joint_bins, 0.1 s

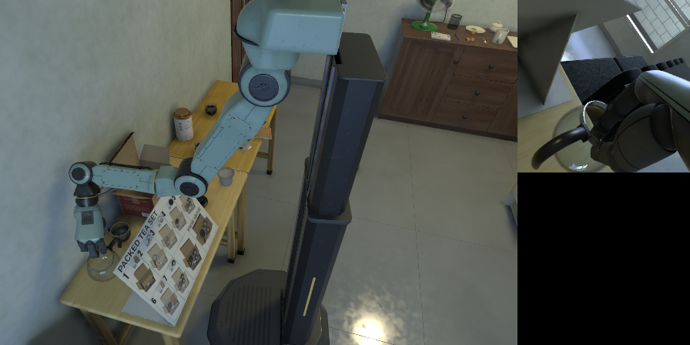R joints 1 24 69 37 -99 -107, 593 106 878, 11 3 -99, -30 95 0, 0, tips 19 46 148, 30 63 151, 8 66 150, -14 50 70. Torso joints 767. Base. Camera 64 755 1881, 2 -73 -68, -100 -6 4

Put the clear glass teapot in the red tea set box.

134 121 147 129 126 143 0 128 128 128 128 128 128 128 128 128 128 128 128 128 128 128 128
